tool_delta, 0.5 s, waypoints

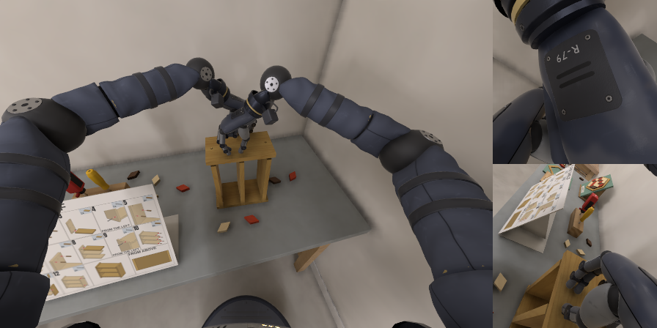R -36 366 401, 0 100 0, -100 0 1, 21, tips 15 29 125, 24 65 125, 7 65 126, -10 40 66, -21 39 59. L -14 366 491, 0 100 0, -94 0 -33, 21, tips 15 -29 124, 23 -65 125, 7 -65 125, -10 -40 66, -22 -39 60. Base. Head 0 47. Camera 671, 0 73 68, 100 0 0

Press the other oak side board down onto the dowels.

R498500517500500500499t500500500i499500500r501499501l500500500 L498500516500500500499t500499499i500500500m500500500r500500500l500500500 B500500500
